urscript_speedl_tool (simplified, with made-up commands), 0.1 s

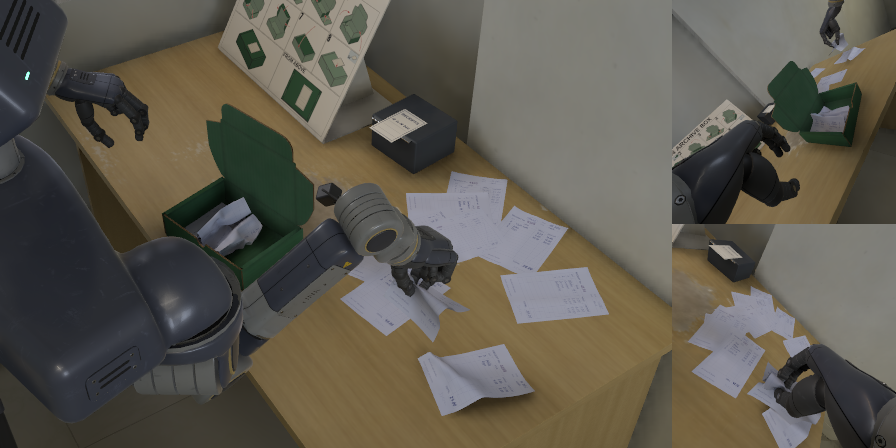R 112 932 902, 0 100 0, 73 0 69, 0, tips 16 40 123, 23 55 124, 6 57 124, -10 42 58, -22 41 52. L -361 923 1248, 31 95 1, -95 31 -4, 41, tips 15 -19 124, 23 -74 125, 6 -74 125, -10 -40 66, -21 -39 59. Base. Camera 1060, 0 67 74, 100 0 0

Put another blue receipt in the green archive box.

right: speedl(in_tool([0.078, -0.022, -0.100, 0.01, 0.00, -0.61]), a=5)
right: rq_move(254)
right: set_thumb([0.000, 0.000, 0.000])
right: set_index([0.000, 0.000, 0.000])
right: set_middle([0.000, 0.000, 0.000])
right: set_ring([0.000, 0.000, 0.000])
right: set_little([0.000, 0.000, 0.000])
left: speedl(in_tool([0.000, 0.000, 0.000, 0.00, 0.00, 0.00]), a=5)
left: rq_move(147)
left: set_thumb([0.000, 0.000, 0.000])
left: set_index([0.000, 0.000, 0.000])
left: set_middle([0.000, 0.000, 0.000])
left: set_ring([0.000, 0.000, 0.000])
left: set_little([0.000, 0.000, 0.000])
set_base([0.000, 0.000, 0.00])
